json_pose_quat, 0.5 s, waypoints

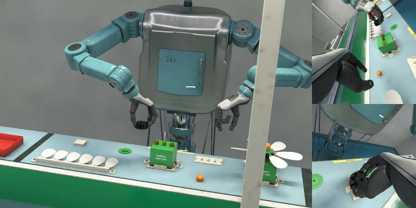R 361 -100 162, 0 -3 -100, -60 80 -2, 43, tips 16 18 124, 24 76 125, 6 77 125. L 407 231 203, 1 0 -100, -47 88 0, 16, tips 15 -25 124, 16 -68 125, 7 -44 74. Base. Camera 2046 339 810, -93 -21 -31, -24 97 5
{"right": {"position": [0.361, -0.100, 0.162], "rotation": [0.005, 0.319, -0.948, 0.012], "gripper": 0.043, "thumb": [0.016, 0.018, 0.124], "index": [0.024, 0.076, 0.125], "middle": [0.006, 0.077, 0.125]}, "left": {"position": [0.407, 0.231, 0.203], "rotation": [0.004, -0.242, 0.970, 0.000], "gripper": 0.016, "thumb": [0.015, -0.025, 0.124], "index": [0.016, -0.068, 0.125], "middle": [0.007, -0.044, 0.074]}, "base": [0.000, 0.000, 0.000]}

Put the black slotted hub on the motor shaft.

{"right": {"position": [0.371, -0.005, 0.178], "rotation": [0.004, 0.276, -0.961, 0.010], "gripper": 0.029, "thumb": [0.016, 0.033, 0.121], "index": [0.023, 0.068, 0.124], "middle": [0.006, 0.068, 0.123]}, "left": {"position": [0.407, 0.232, 0.203], "gripper": 0.015, "index": [0.015, -0.068, 0.125]}}
